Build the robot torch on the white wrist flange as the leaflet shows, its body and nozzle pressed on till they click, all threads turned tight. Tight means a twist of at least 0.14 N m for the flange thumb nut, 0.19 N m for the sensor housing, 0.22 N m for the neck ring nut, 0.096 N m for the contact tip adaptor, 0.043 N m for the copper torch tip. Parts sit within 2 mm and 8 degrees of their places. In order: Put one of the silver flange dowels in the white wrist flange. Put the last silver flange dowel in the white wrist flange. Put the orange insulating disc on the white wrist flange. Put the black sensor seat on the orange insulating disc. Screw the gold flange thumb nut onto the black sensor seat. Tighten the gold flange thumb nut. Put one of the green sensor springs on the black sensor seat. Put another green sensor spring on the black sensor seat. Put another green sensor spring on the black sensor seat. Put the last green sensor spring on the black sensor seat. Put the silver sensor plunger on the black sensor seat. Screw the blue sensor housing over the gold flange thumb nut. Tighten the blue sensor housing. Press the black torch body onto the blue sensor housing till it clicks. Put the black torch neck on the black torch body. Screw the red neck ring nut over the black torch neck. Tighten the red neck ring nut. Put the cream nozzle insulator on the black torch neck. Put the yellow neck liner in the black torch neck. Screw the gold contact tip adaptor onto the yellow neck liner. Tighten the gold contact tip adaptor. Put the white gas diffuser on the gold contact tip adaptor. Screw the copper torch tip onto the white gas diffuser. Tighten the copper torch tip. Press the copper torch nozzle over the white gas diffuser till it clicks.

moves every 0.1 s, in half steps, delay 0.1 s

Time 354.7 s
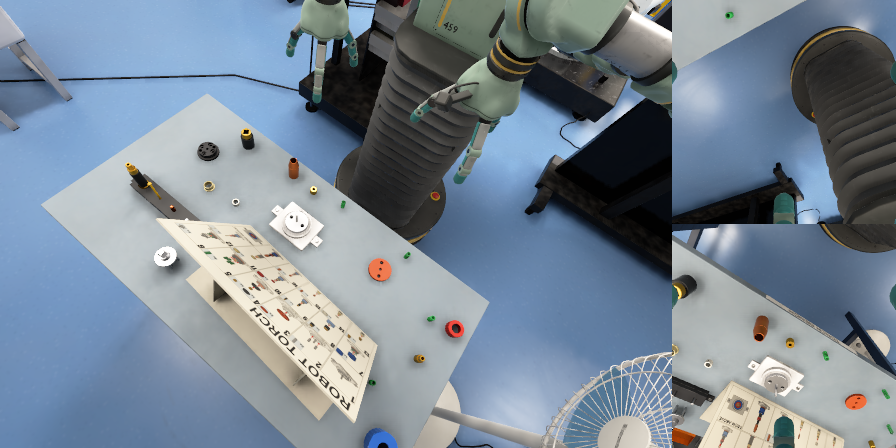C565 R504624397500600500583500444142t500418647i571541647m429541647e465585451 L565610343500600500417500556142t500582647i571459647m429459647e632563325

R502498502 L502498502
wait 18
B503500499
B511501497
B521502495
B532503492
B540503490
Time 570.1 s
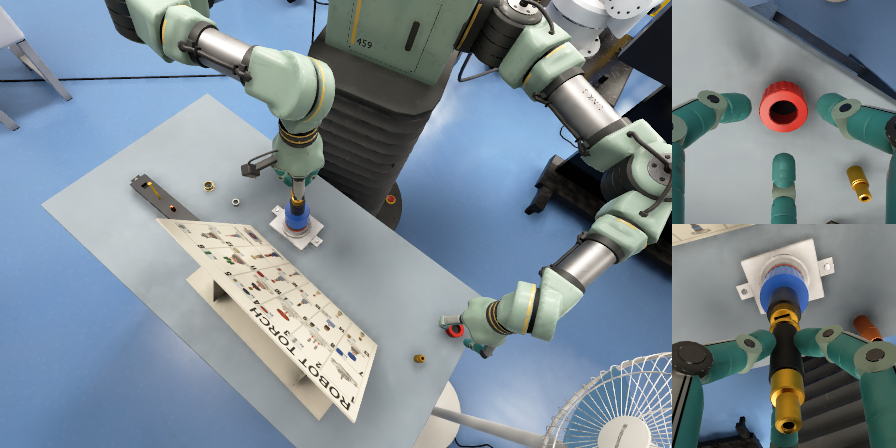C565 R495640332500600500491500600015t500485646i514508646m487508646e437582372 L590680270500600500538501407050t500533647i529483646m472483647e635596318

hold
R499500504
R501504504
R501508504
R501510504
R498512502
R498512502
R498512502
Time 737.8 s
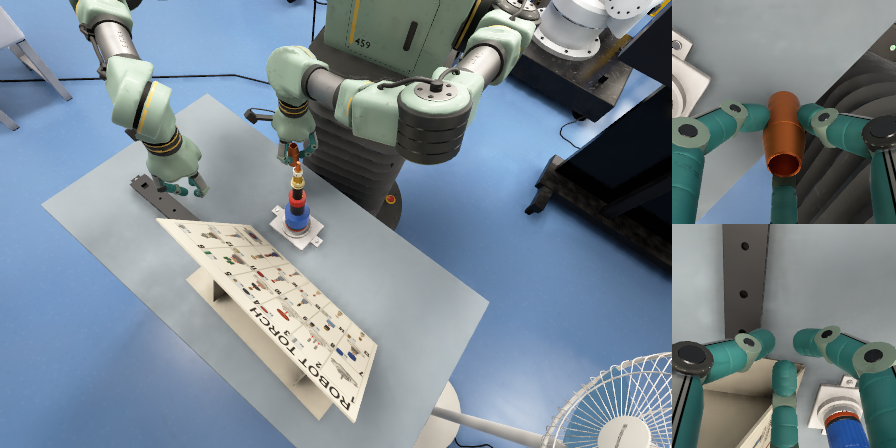C565 R438659338500600501587499549016t500484647i514508646m486508647e412591403 L491662369500600500450500586022t500519646i516490646m484491645e541581326

L508360453
L509364446m525514483
L510368436
L511372428
L512378418
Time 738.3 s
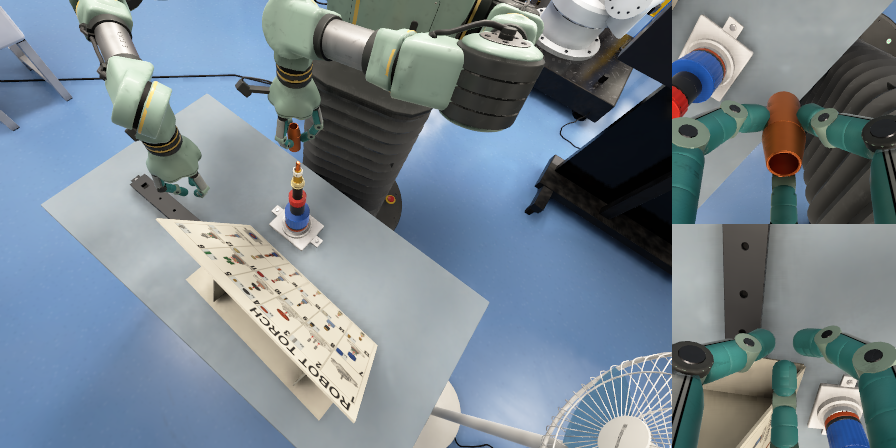C565 R438659338500600501587499549016t500484647i514508646m486508647e412591403 L492636360500600500450500586021t500519646i516490646m484491645e551563325

L512384410
L514394403500498500500
L513406401
L514438407
L512472420
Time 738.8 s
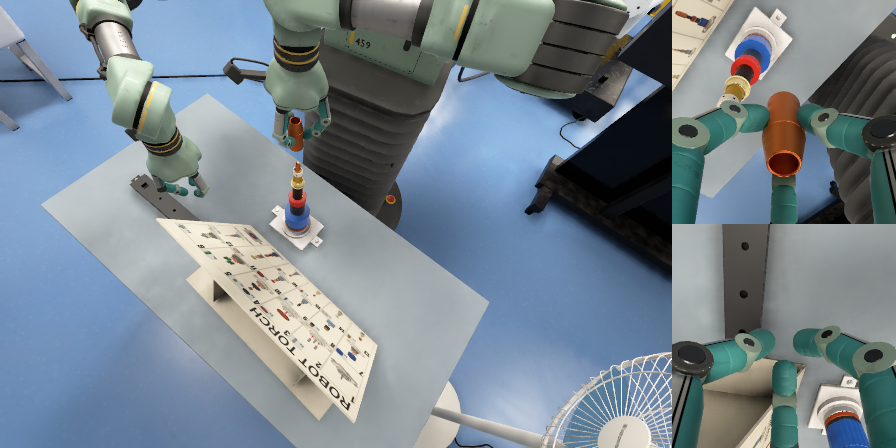C565 R438659338500600501587499549016t500484647i514508646m486508647e412591403 L493615343500600500449500586021t500519646i516490646m484491645e562551326

L509510446
L506532471
L505532489
hold
hold
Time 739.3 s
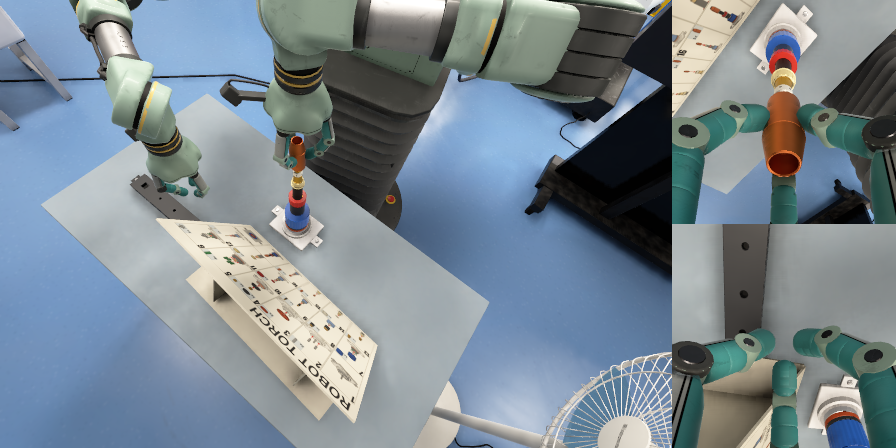C565 R438659338500600501587499549016t500484647i514508646m486508647e411591403 L495614332500600501449500586021t500519646i516490646m484491645e565552324

hold
hold
hold
L502500504
L502504504
L502508504
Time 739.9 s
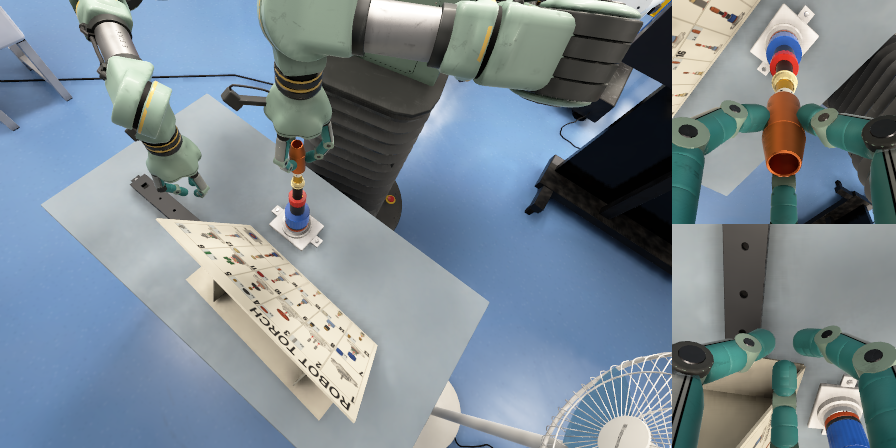C565 R438659338500600501587499549016t500484647i514508646m486508647e411591403 L495616332500600500449500586021t500519646i516490646m484491645e565552324

L504510503
L504510501
L504512501
L504512501
L502512502i473518481m525513484
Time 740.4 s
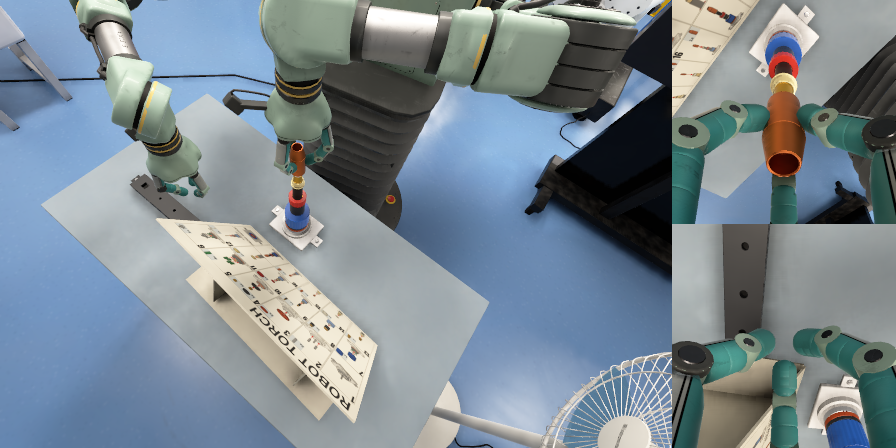C565 R438659338500600501587499549016t500484647i514508646m486508647e411591403 L495618332500600500449500586021t500519646i516490646m484491645e565554323

L502512502
L502512502
L504512501
L504512501
L504510501
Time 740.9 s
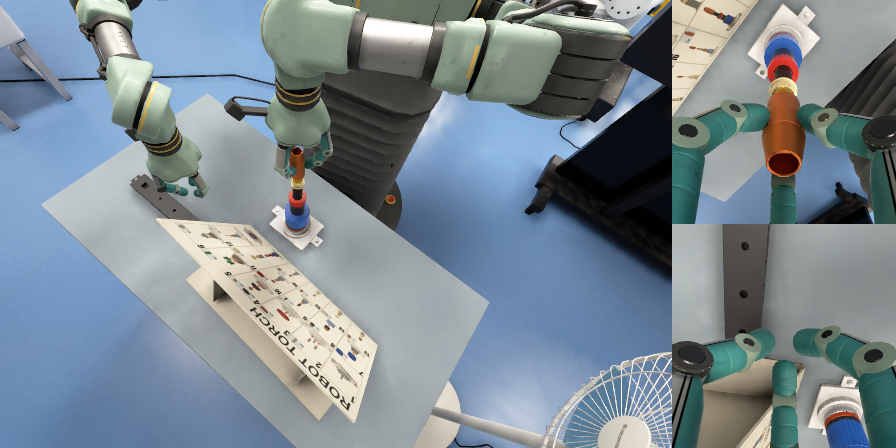C565 R438659338500600501587499549016t500484647i514508646m486508647e411591403 L495621333500600500449500586021t500518646i516490646m485490645e564555323

L502510502
L502512502
L502512502
L502512502
L504512501
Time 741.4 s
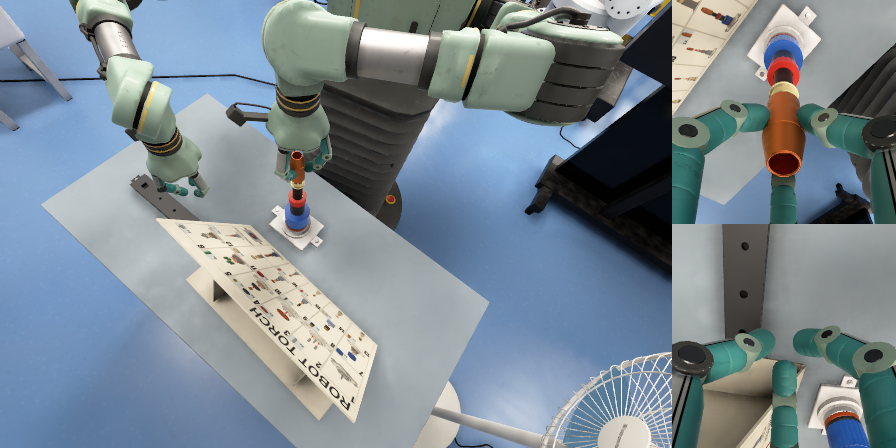C565 R438659338500600501587499549016t500484647i514508646m486508647e411591403 L495624333500600500449500586021t500518646i516490646m485490645e564557322

L504512501
L504512501
L504512501
L502510502
L502510502
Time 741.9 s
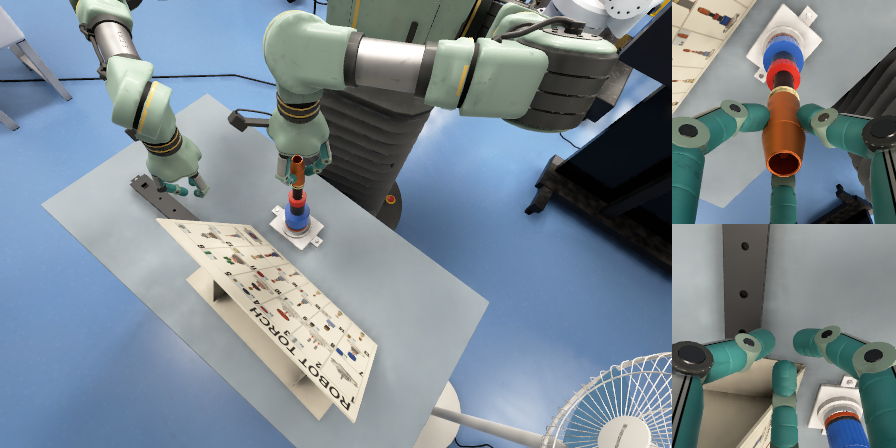C565 R438659338500600501587499549016t500484647i514508646m486508647e411591403 L495627333500600500449500586021t500518646i516490646m485490645e564559321

L502508502
L502506502m524514485
L502504502
Lt500478488
hold
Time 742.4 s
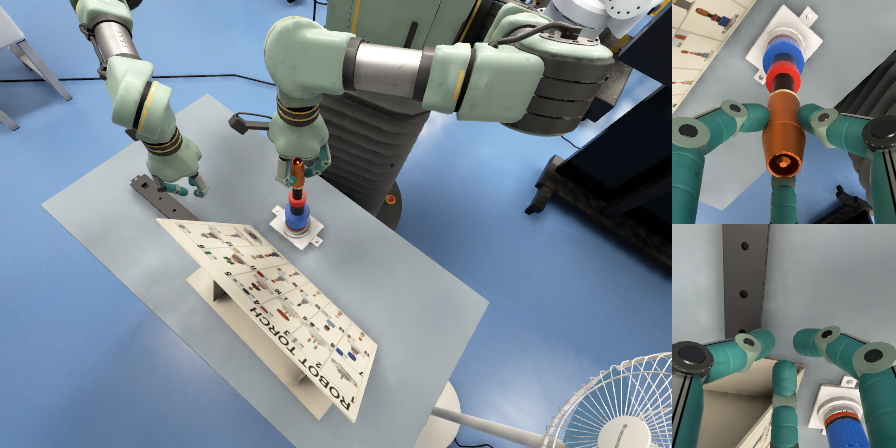C565 R438659338500600501587499549016t500484647i514508646m486508647e411591403 L495628333500600500449500586021t500518646i516490646m484491645e564560321

L502496502
hold
hold
hold
L504498501
hold
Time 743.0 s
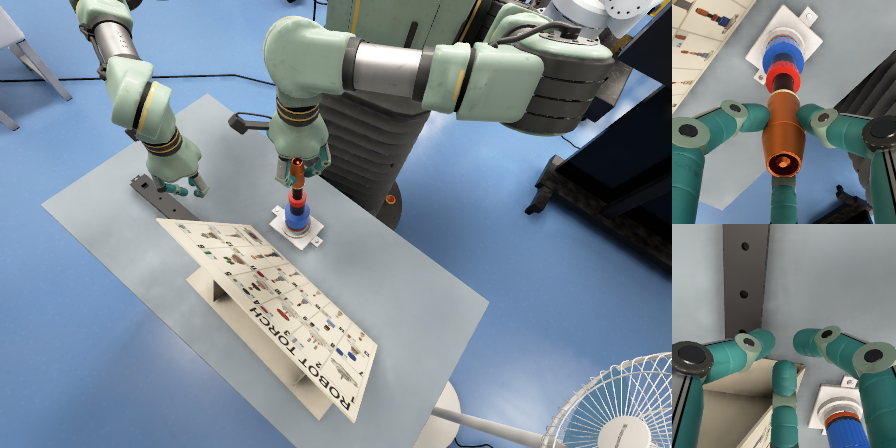C565 R438659338500600501587499549016t500484647i514508646m486508647e411591403 L495628333500600500449500586021t500518646i516490646m484491645e564560321

L504500501t499472483i466521473m531517478
L502502502t499471482i465522471m532518476
L502506502t499471481m532518475
L502508502i465522470
L502510502
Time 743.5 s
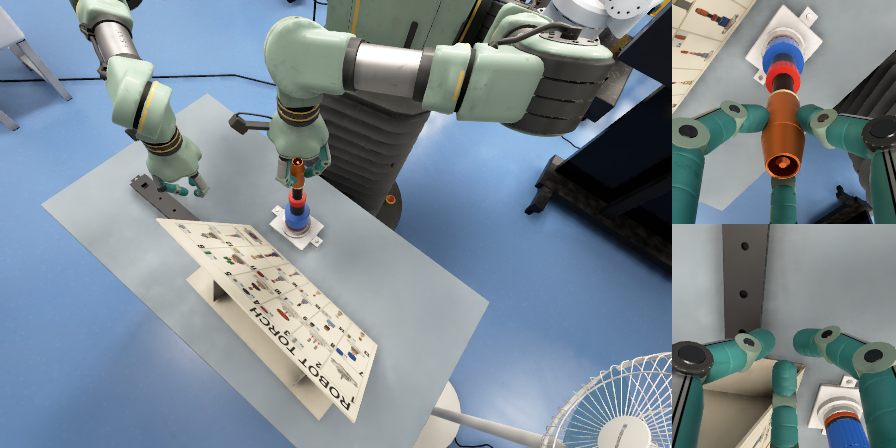C565 R438659338500600501587500549016t500484647i514508646m486508647e411591403 L495629333500600500449500586021t500518645i516489646m484490645e564560321

L504514501
hold
L504514501
hold
hold
L504514501
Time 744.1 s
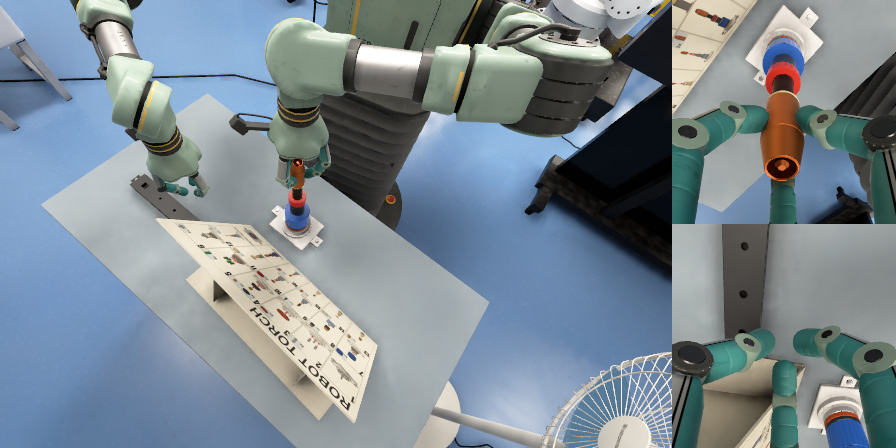C565 R438659338500600501587500549016t500484647i514508646m486508647e412591403 L495629333499600500449500586020t500517645i515489645m485490645e564560320

L504516501
L504520501
L504522501
L504526501t500473484i465522472m533520474
L504528499
L502498500500500500500
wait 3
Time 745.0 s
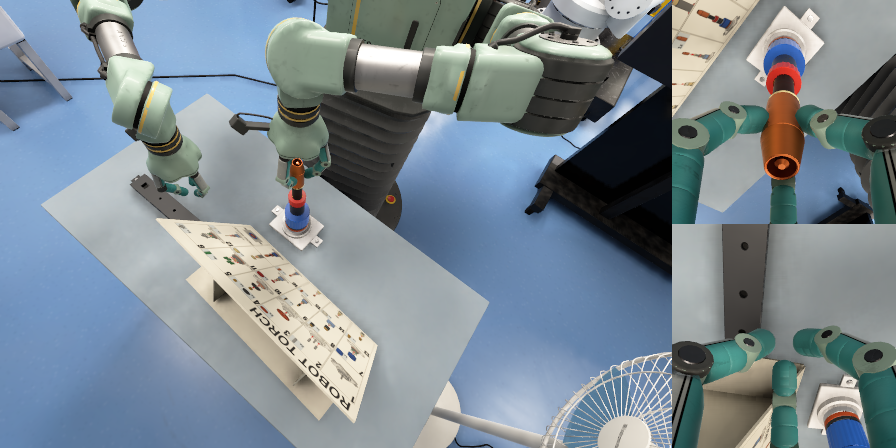C565 R438659338500600501587499549016t500484647i514508646m486508647e412592403 L494629332499600499449500586021t500517645i515489646m485490645e564560320

hold
hold
L504500503502500498500
L504500501
L504498501
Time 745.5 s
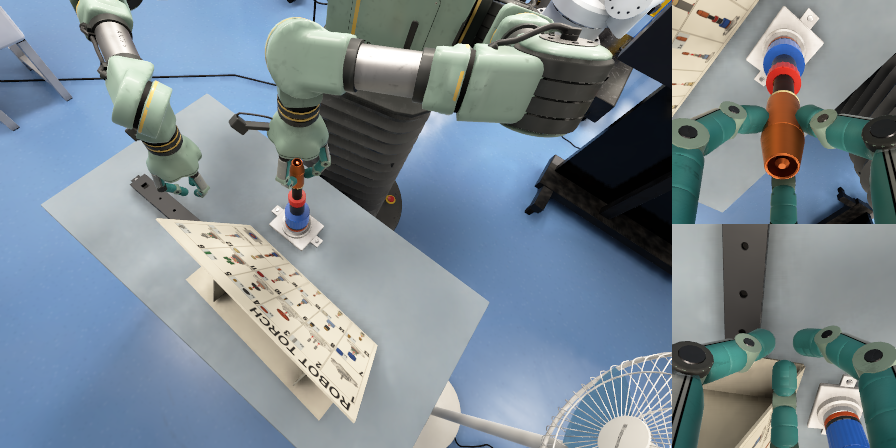C565 R438659338500600501587500549016t500484647i514508646m486508647e411591403 L495629333500600500449500586021t500518645i515489646m484491645e564560320

L504496501
L504494501
hold
hold
L502494502
hold
hold
L502492502
L502490502
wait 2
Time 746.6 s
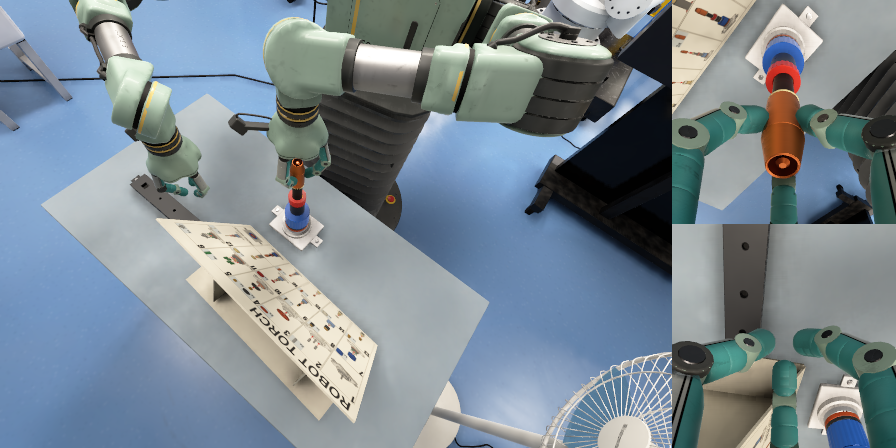C565 R438659338500600501587499549016t500484647i514508646m486508647e411591403 L495629332500600500449500586021t500518645i515489646m484491645e563560321

hold
L504496501
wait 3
Lt500482490i477515485m522512486
L502492502t500497498i496503498m504502498
Lt500501500i501500500m499500500
L502492504t500502500i502499500m498499500
Lt500503500i502498500m498499500
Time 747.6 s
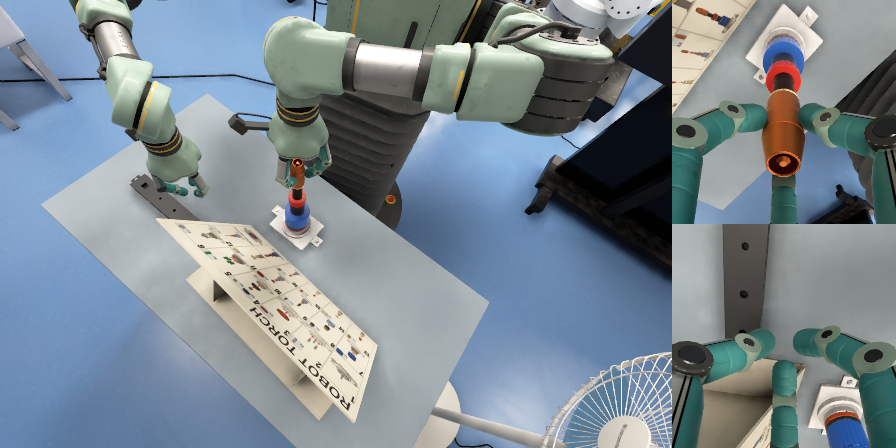C565 R438659338500600501587499549016t500484647i514508646m486508647e411591403 L495628332500600500449500586025t500520646i517488647m482490646e564560321

Lt500503500i502498500m498499500
Lm498499500
hold
Lt500502500i503500500m498499500
hold
Lt500503501i503501500m498499501
L504496501
L504488501t500508501i507497500m493496501
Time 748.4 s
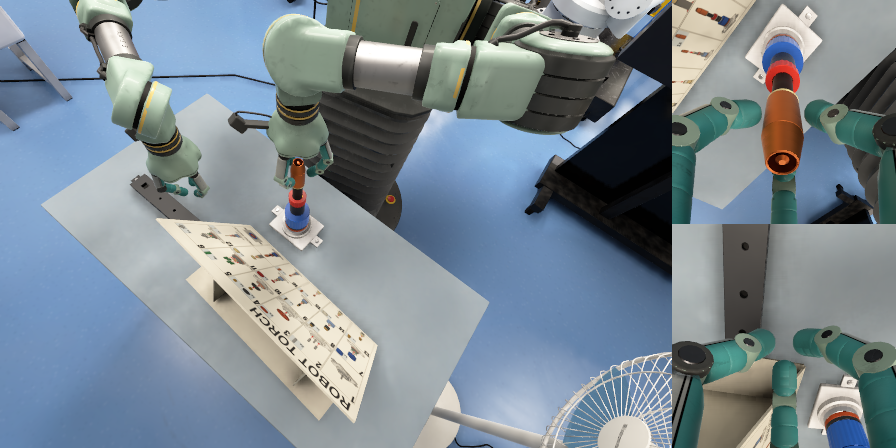C565 R438659338500600501587499549016t500484647i514508646m486508647e411591403 L495628333500600500449500586034t500525646i522486647m479488646e564559321

L504468501t500515500i513493500m487492500
L506442499t500516500i514492500m486492500
L515416494500496500500
L536410485500490500500
L571432469500480500500
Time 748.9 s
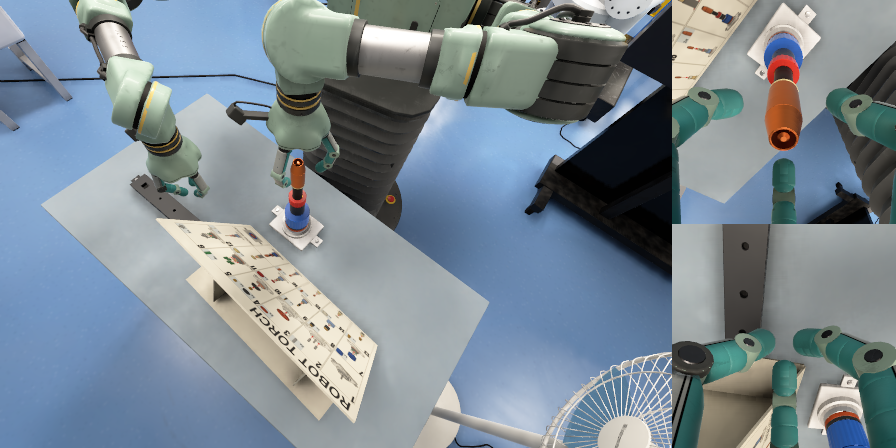C565 R438659338500600501587499549016t500484647i514508646m486508647e411591403 L495621332500600500449500586066t500541647i535480647m465480647e565555322

L603462454500472500500
L624490444500468500500
L633508438500466500500
L633518438500466500500
L633522438500466500500
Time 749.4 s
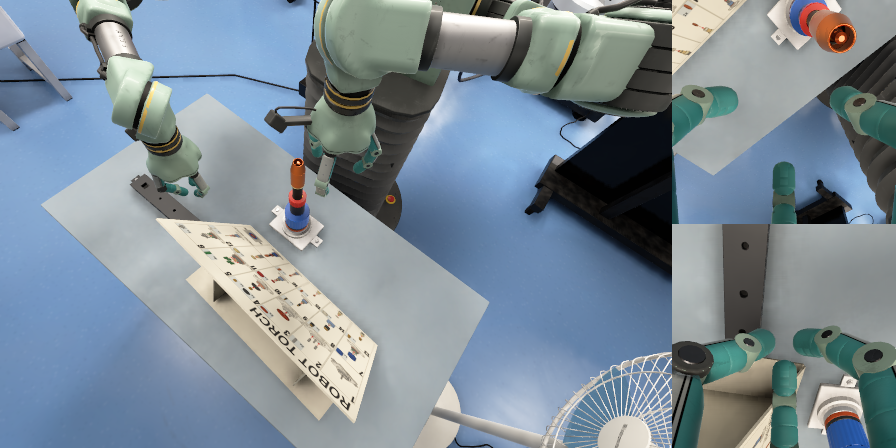C565 R438659338500600501587499549016t500484647i514508646m486508647e412591403 L512614324500600500435500576070t500543647i537478647m463479647e583551320

L629526441500466500500
L626528443500466500500
L614530449500468500500
L599532455500474498500
L580532465500478498500
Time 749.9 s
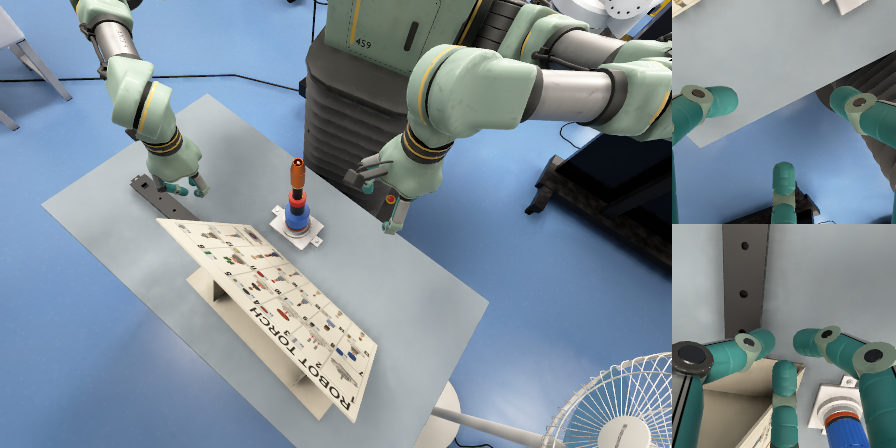C565 R438659338500600501587499549016t500484647i514508646m486508647e411591403 L536619312499600500420499560070t500543647i537478647m463479647e607556318

L557528474500484498500
L534520485
hold
L506502501500498500500
hold
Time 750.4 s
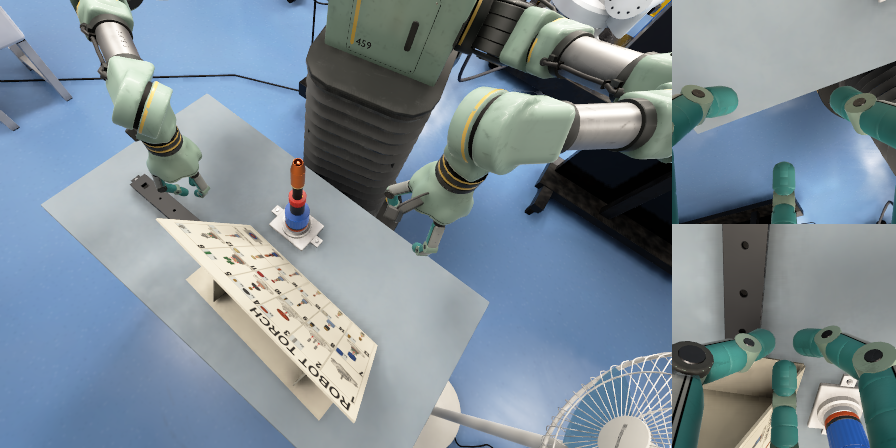C565 R438659338500600501587500549016t500484647i514508646m486508647e411591403 L547624306500600500414500551070t500543647i537478647m463479647e617560319

hold
hold
hold
hold
hold
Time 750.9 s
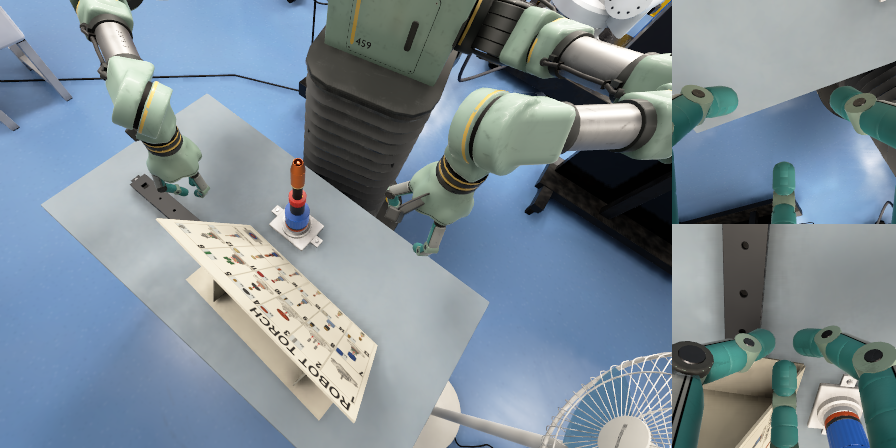C565 R438659338500600501587500549016t500484647i514508646m486508647e411591403 L548624307500600501414500551070t500543647i537478647m463479647e617560319

hold
hold
hold
hold
hold
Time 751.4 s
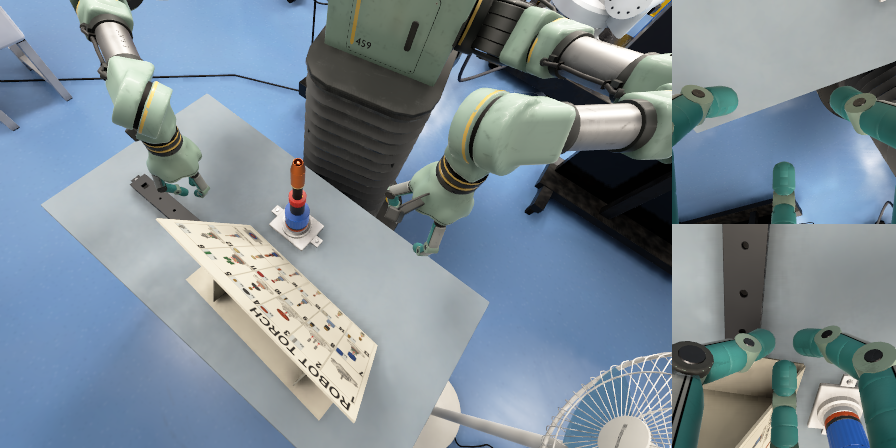C565 R438659338500600501587500549016t500484647i514508646m486508647e411591403 L548624307500600501414500551070t500543647i537478647m463479647e617560319

done
